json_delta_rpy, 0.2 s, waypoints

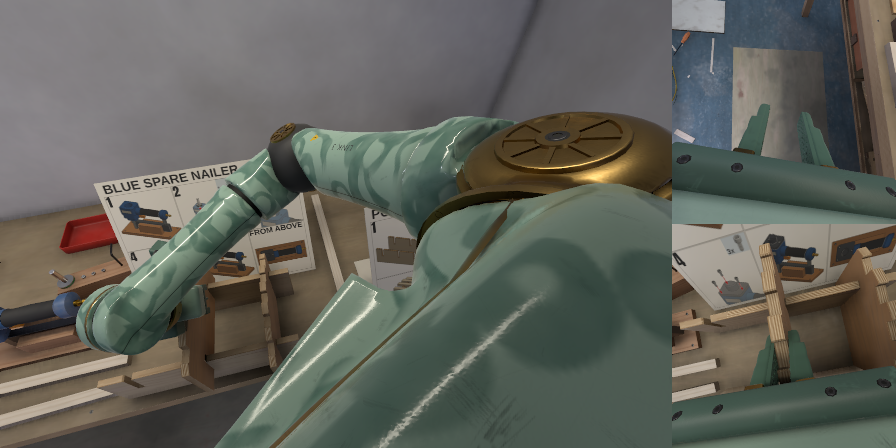R 420 -125 181, 37 -33 -87, -67 -75 0, 12. L 340 410 173, 48 33 -81, 58 -82 1, 33. Base. Head -54 52. Camera 52 -87 722, 37 -49 -79, -81 -58 -2

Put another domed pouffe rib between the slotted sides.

{"right": {"position": {"x": 0.3, "y": 0.3, "z": -24.9}, "rotation": {"roll": -0.1, "pitch": 0.1, "yaw": 0.9}, "grip": 0.00}, "left": {"position": {"x": -0.5, "y": 0.3, "z": 0.1}, "rotation": {"roll": -0.2, "pitch": 0.4, "yaw": 0.2}}, "base": {"forward": 0.1, "left": -0.2, "turn_left": 0.0}, "head": {"pan": 0.4, "tilt": 0.1}}
